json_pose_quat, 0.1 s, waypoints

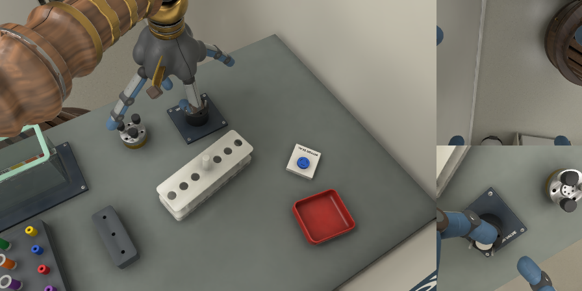R 582 -142 108, -1 0 -100, -64 77 0, 40, tips 0 -32 163, 146 0 158, 0 27 163, -145 0 158. L 467 357 109, 0 0 -100, 0 -100 0, 195, tips 0 110 179, 110 0 179, 0 -110 179, -110 0 179. Base. Camera 688 -595 688, -1 50 -86, 100 6 2
{"right": {"position": [0.582, -0.142, 0.108], "rotation": [0.005, 0.342, -0.940, 0.000], "gripper": 0.040, "thumb": [0.000, -0.032, 0.163], "index": [0.146, 0.000, 0.158], "middle": [0.000, 0.027, 0.163], "ring": [-0.145, 0.000, 0.158]}, "left": {"position": [0.467, 0.357, 0.109], "rotation": [0.002, 1.000, 0.000, 0.000], "gripper": 0.195, "thumb": [0.000, 0.110, 0.179], "index": [0.110, 0.000, 0.179], "middle": [0.000, -0.110, 0.179], "ring": [-0.110, 0.000, 0.179]}, "base": [0.000, 0.000, 0.000]}

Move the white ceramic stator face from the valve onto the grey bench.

{"right": {"position": [0.613, -0.126, 0.105], "rotation": [0.002, 0.485, -0.874, 0.003], "gripper": 0.038, "thumb": [0.000, -0.029, 0.163], "index": [0.147, 0.000, 0.158], "middle": [0.000, 0.028, 0.163], "ring": [-0.146, 0.000, 0.157]}, "left": {"position": [0.467, 0.356, 0.110]}, "base": [-0.001, 0.000, -0.001]}
